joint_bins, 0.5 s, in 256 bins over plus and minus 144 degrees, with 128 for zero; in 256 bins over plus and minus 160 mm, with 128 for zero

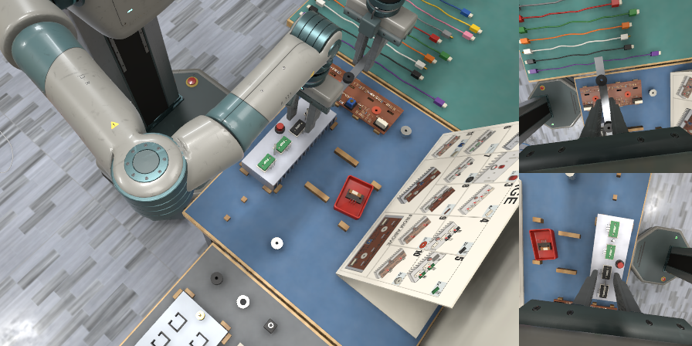R joints 91 15 -89 106 91 -90 0, 524 23 81, 0 0 -100, -100 -1 0, 38. L joints 88 43 -80 114 92 -99 -19, 548 208 119, 0 0 -100, 100 1 0, 18. Torso joints 617. Base. Camera 767 -409 920, -25 31 -92, 76 65 0

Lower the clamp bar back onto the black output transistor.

129 135 130 124 130 125 104 75 128 120 128 128 128 128 136 30 128 128 128 128
